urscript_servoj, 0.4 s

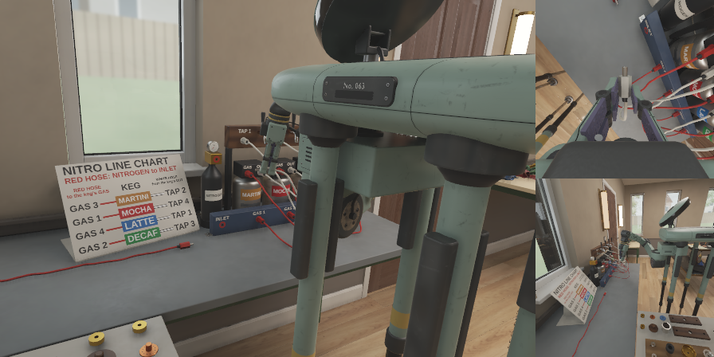R joints 77 106 -54 124 117 -100 -5, 580 -45 1030, 19 6 -98, 86 -49 14, 19. Torso joints 599. Base. Camera -334 501 1271, 83 -50 -25, -50 -86 5
servoj([1.3494, 1.8484, -0.9392, 2.1574, 2.0476, -1.7404, -0.0882])
rq_move(214)
set_torso([0.599])
set_base([0.000, 0.000, 0.0000])

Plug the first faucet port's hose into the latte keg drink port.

servoj([1.4923, 1.8658, -0.9185, 1.9836, 1.9723, -1.8268, -0.1673])
rq_move(254)
set_torso([0.600])
set_base([0.000, 0.000, 0.0001])
